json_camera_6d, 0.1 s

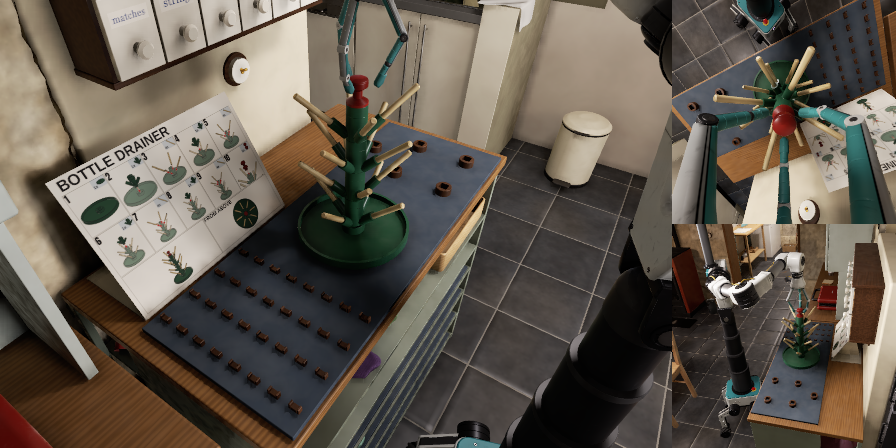R 41 -255 815, -3 76 65, -100 -1 -3, 52, tips 0 -32 199, 28 16 199, -28 17 199. Camera 723, 0 -75 -66
{"arm": {"position": [0.041, -0.255, 0.815], "rotation": [0.011, 0.655, -0.756, -1.000, -0.014, -0.027], "gripper": 0.052, "thumb": [0.000, -0.032, 0.199], "index": [0.028, 0.016, 0.199], "middle": [-0.028, 0.017, 0.199]}}

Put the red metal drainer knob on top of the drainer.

{"arm": {"position": [0.042, -0.262, 0.808], "rotation": [0.011, 0.655, -0.756, -1.000, -0.014, -0.027], "gripper": 0.052, "thumb": [0.000, -0.032, 0.199], "index": [0.028, 0.016, 0.199], "middle": [-0.029, 0.017, 0.199]}}
